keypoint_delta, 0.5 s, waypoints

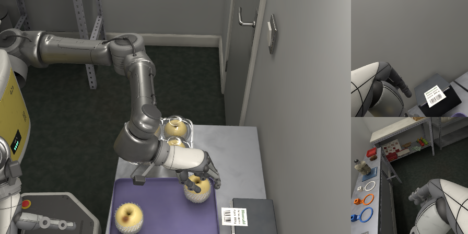R -232 751 359, 76 64 -12, -43 36 -83, 104, tips 9 -10 133, 25 112 135, 7 113 135, -11 113 131. L 83 879 606, 42 90 -7, -90 43 4, 21, tips 14 -25 134, 16 -77 135, 7 -47 80, -11 -43 71. Base. Camera 1023, 0 71 70, 100 0 0

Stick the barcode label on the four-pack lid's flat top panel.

R499500499501501501501501501 L538528448512497510510493510t500501500i500500500m500500500r500500500 B500500500
